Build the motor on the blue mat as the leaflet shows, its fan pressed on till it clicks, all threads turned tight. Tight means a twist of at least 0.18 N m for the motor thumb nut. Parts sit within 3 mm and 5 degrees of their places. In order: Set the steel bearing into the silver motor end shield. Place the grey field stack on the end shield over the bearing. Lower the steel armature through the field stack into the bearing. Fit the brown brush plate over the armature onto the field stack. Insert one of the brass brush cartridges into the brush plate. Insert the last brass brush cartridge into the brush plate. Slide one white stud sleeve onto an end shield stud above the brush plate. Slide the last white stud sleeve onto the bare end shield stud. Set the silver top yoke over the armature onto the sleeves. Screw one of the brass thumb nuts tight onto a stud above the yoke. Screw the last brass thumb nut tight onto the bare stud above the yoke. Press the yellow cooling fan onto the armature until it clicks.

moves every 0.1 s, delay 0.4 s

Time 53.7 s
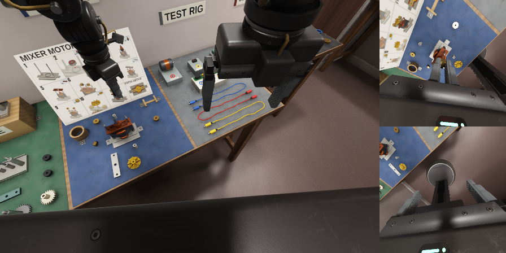C558 R522558297500600500600500508110e585482307 L437601343500600501572500431011e390511308

L500528499
L499516499
L499507500
L500502500
L501500500
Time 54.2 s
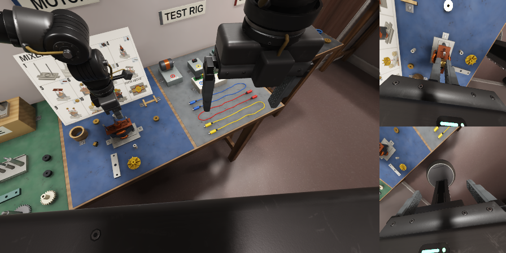C559 R522558297500600500600500508110e585482307 L434624337500600499548499412011e387526311

hold
hold
hold
L500501500
L500503500
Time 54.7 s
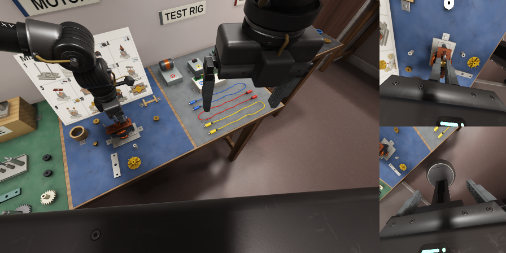C559 R522558297500600500600500508110e585482307 L434629337500600500548500412011e387529312

L501505500
L500505500
L500505500
L500505500
L500505499
L500505499
